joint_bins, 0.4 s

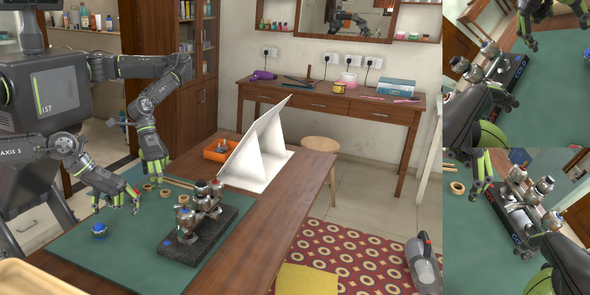R joints 74 57 -87 120 54 -54 41, 458 -152 110, 1 1 -100, 85 52 2, 84, tips 15 -3 124, 24 96 126, 7 97 125, -10 40 66, -21 39 59. L joints 94 35 -109 121 47 -56 71, 429 37 111, 0 0 -100, -85 53 1, 84, tips 15 3 125, 24 -96 126, 7 -97 125, -10 -40 66, -21 -39 59. Torso joints 444. Base. Camera 1076 -746 652, -42 82 -40, 88 47 3

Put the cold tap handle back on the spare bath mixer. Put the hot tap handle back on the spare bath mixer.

109 149 117 155 92 137 149 224 128 128 128 128 128 128 128 128 128 128 128 128 128 128 128 108 120 120 156 87 102 166 223 128 128 128 128 128 128 128 128 128 128 128 128 128 128 128 128 128 128 128
